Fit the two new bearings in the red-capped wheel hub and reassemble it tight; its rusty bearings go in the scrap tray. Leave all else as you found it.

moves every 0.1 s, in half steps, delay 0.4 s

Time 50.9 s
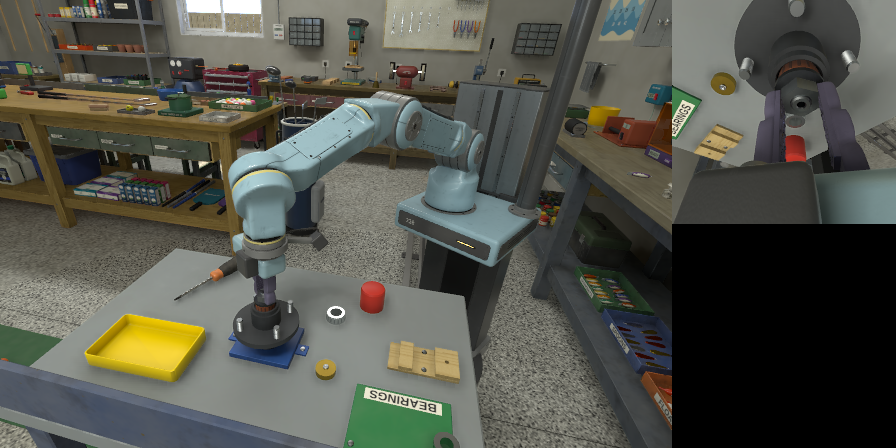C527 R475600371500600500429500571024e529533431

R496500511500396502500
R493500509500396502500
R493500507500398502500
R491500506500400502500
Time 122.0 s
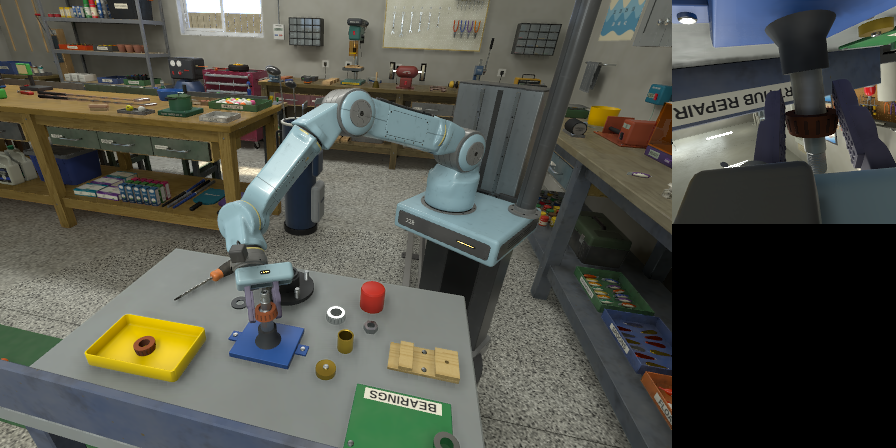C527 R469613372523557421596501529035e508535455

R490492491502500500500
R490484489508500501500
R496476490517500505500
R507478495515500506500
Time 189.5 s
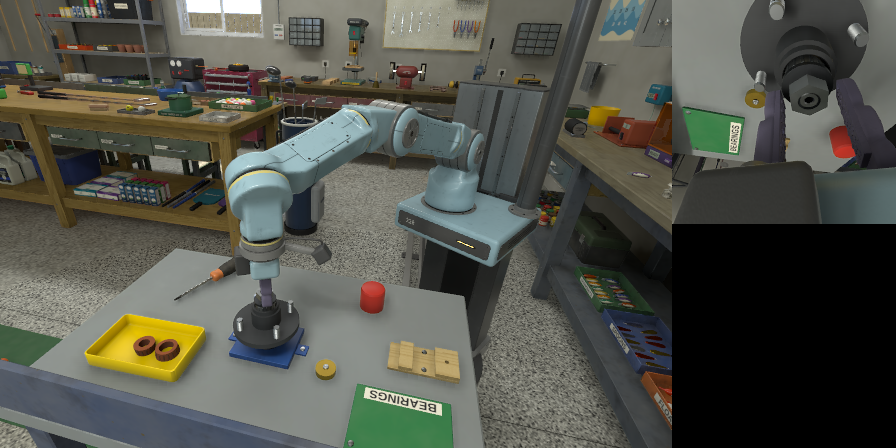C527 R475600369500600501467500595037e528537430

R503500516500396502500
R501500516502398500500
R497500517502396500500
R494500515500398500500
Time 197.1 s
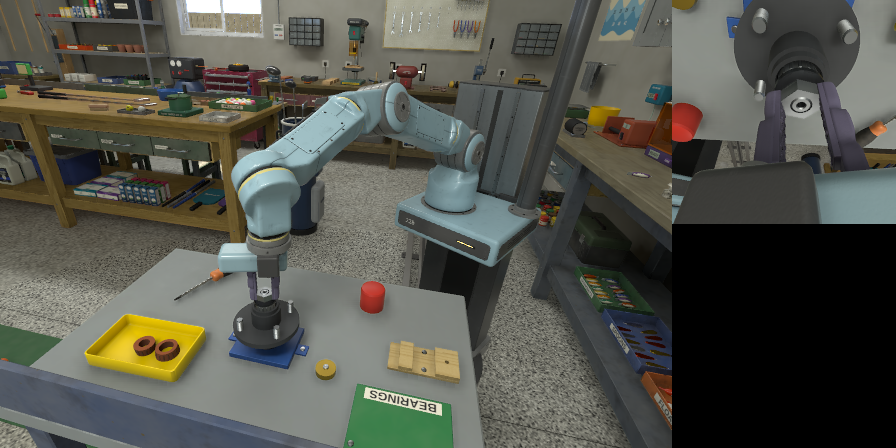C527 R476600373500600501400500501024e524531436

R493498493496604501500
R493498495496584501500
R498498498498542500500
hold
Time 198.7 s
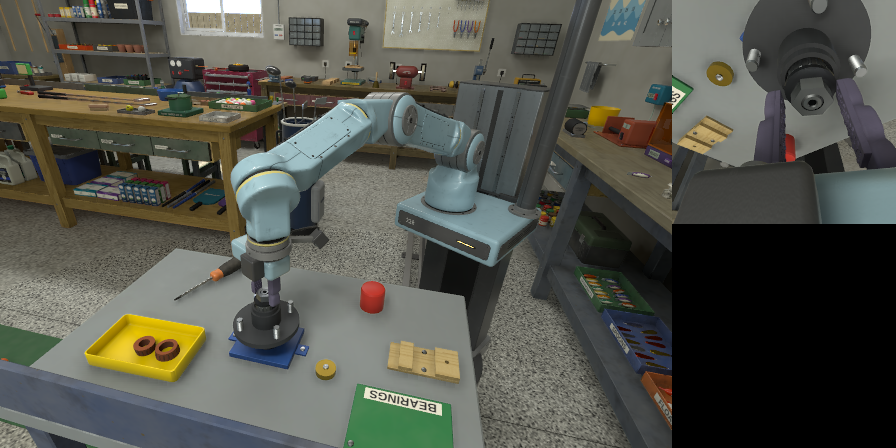C527 R477600370501600500421500561037e527533433

R496500515500398502500e480490528
R490500516500400500500
R490500512500402500500
R487500508500402500500
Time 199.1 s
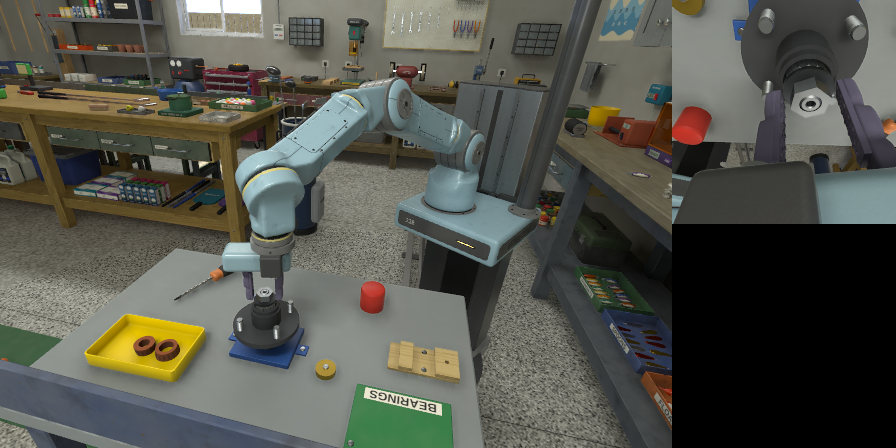C527 R477600374500600501401500487037e525528437

R485500507502402500500e471524521
R486502500502402502500e462538525
R485500496500406502463e463544518
R491498493500432500500e479534508
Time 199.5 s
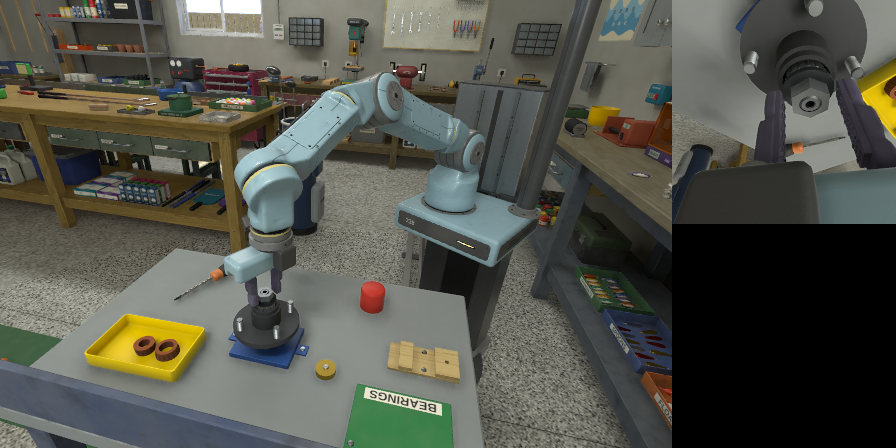C527 R476600376500600500438500421037e521527442

R493500497500470500500
hold
hold
hold
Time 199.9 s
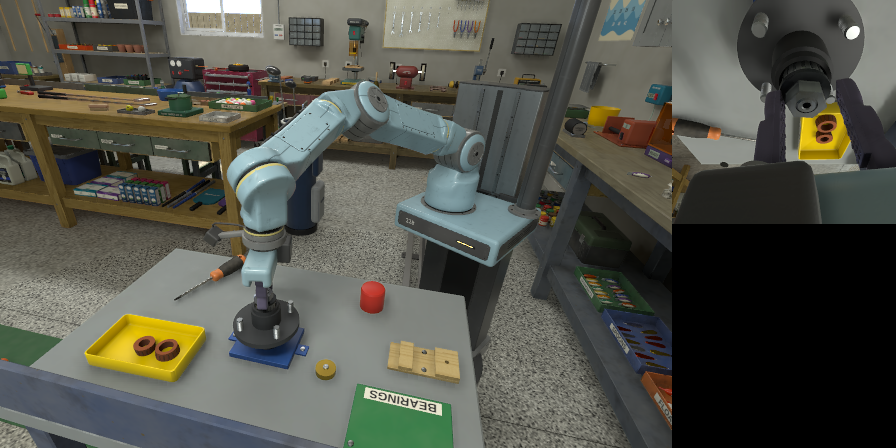C527 R473600377499600500508500400034e514534447

hold
R502502502500530500500e507490495
R508502499500572500500e523474482
R510502496500596500500e536468472
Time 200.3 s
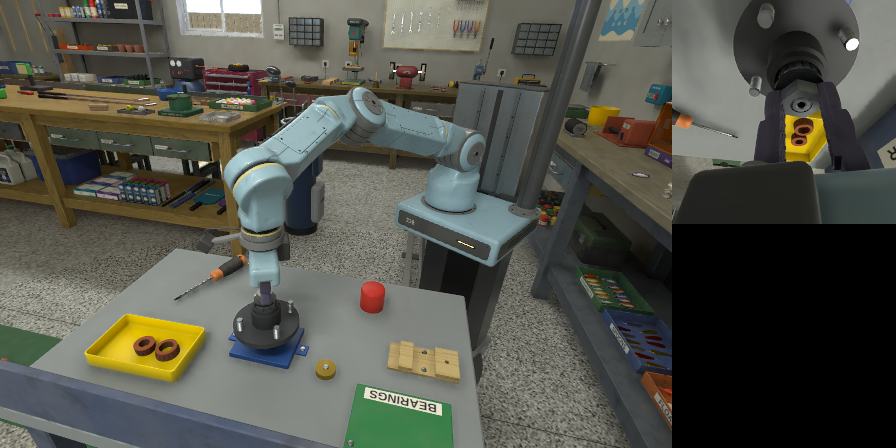C527 R473600376500600500521500402024e513536447

R510502496500602500500e538470471
R509500494498600500500e527480477
R507500493498600500500
R507500493498600498500
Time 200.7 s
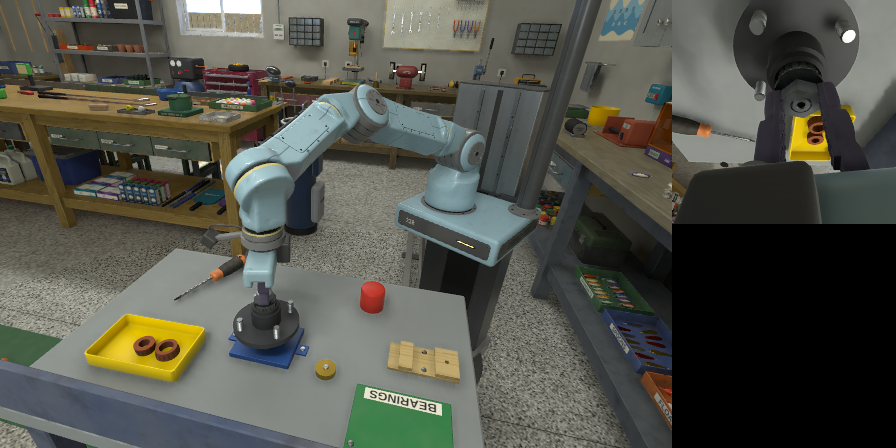C527 R473600376499600500497500400024e515534445

R505500491498600498500
R504500489498604500500
R502500489498604500500
R500500490498604500500
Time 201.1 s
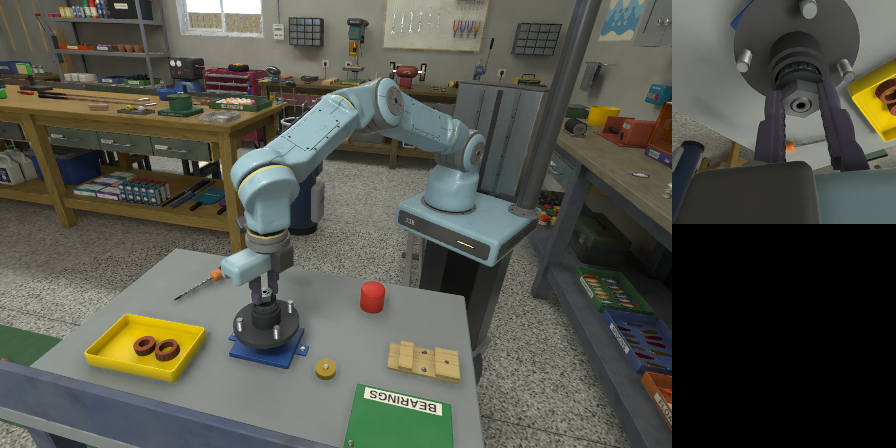C527 R475600375499600501428500430024e521530440

R498500490498604500500
R496500490498602500500
R495500493498604500500
R495500493498604500500
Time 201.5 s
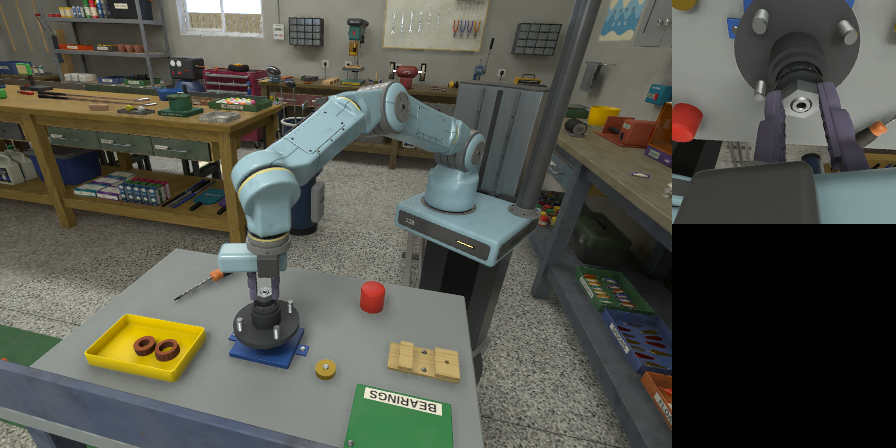C527 R476600373500600501400500501024e524531436

R493500495498604498500
R495500497498584498500
R498500498498544500500
hold
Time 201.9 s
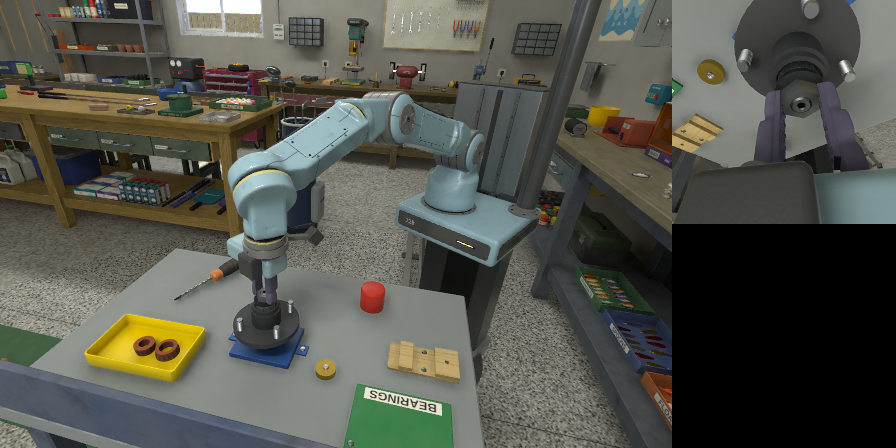C527 R475600371500600501430499572024e526534433

hold
R503500493498500500513
R507498491498492500500
R511498492498456500500
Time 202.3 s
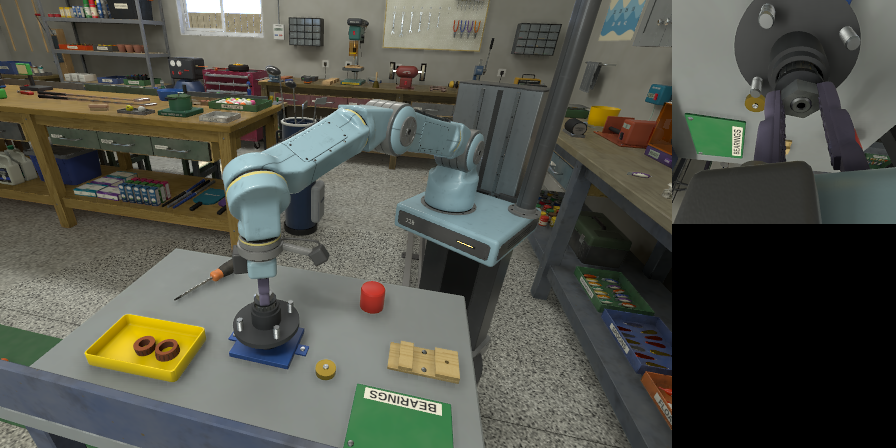C527 R473600370500600501481499598024e527538431

R512500500500416500500
R511500506500398500500
R514500510500396500500
R510498513500398502500
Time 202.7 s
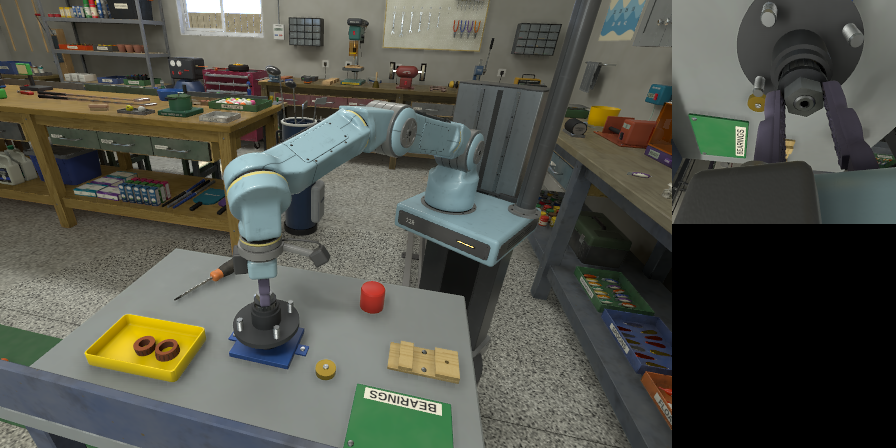C527 R474600369500600500480500598032e527538430

R507500515500396502500
R503500516502398500500
R499500518502396500500e482488525
R497500517500396502500
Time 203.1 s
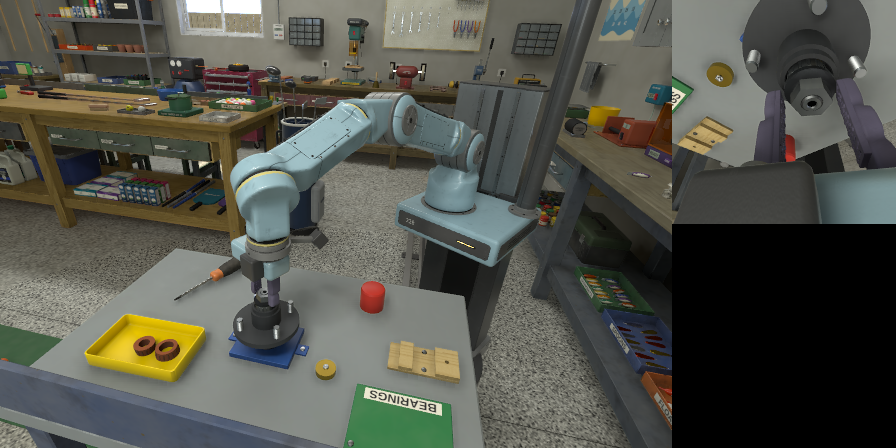C527 R477600370501600500421500561037e527533433

R494500515500398502500
R492500512500398500500
R489502510500402500500
R486500511500402500500e479508520
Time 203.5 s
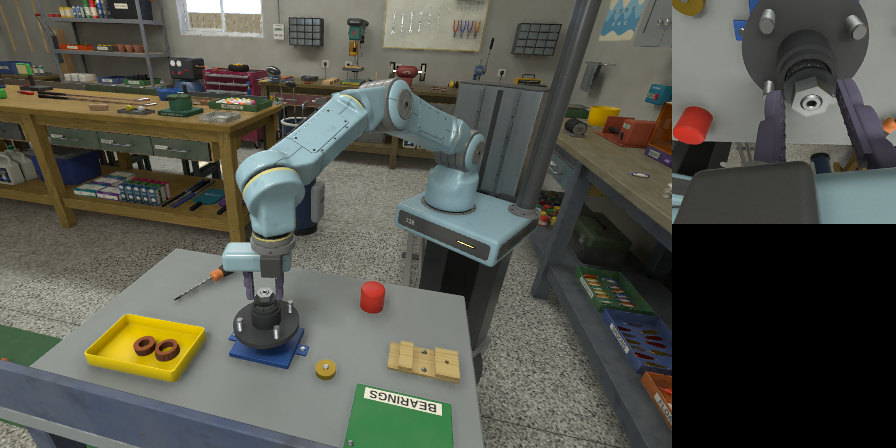C527 R478600373500600501401500487037e524528438

R487500508502400500500e468522526
R486500500502404500500e466536526
R485502494500406500463e468544517
R489500494500432500500e481534509
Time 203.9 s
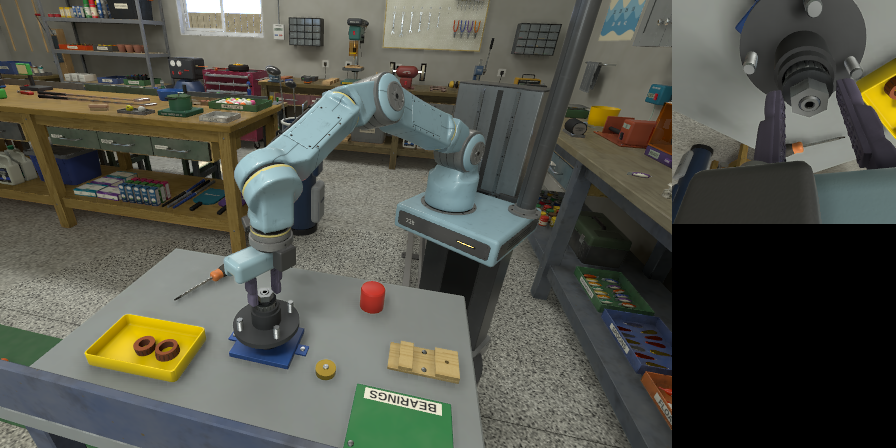C527 R476600376499600500438500422037e521527442

R493500497500470500500e492518503
hold
hold
hold
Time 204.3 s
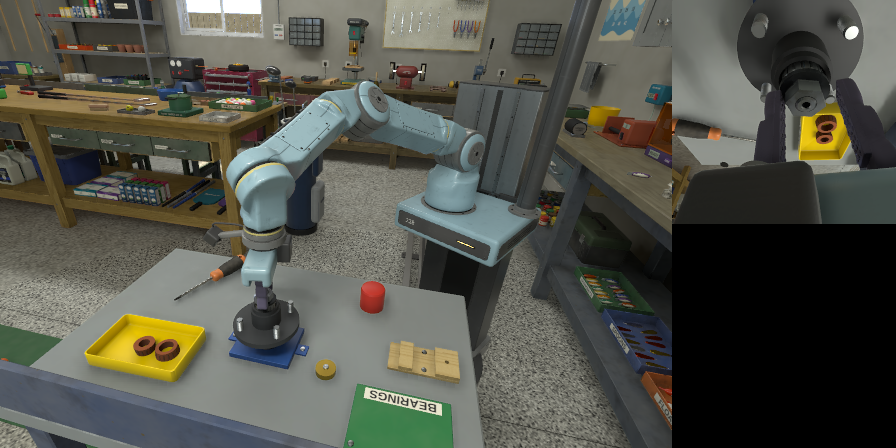C527 R473600377500600500507500400035e514534446

hold
R502500502500528500500e507488495
R508500499500570500500e524472484
R512500498500596500500e534466474
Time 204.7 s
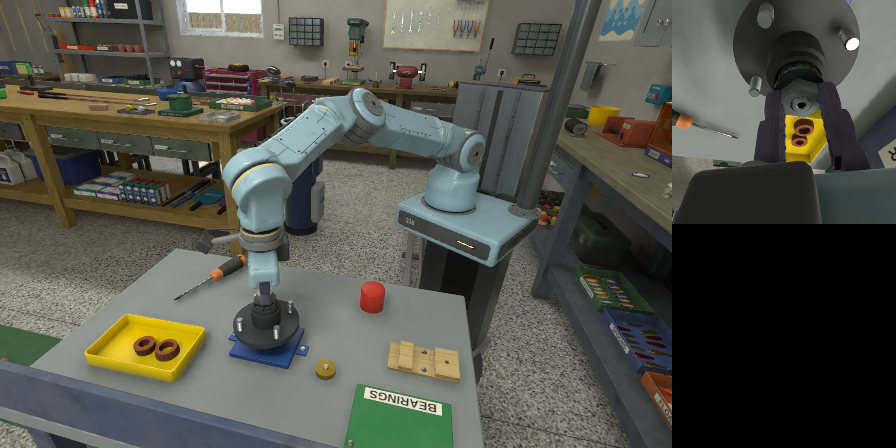C527 R472600376500600500521500402024e513537447

R512500496500602500500e538470471
R509500494498600500500e529478477
R509500492498600500500e516490485
R507500491498598500500e512498488
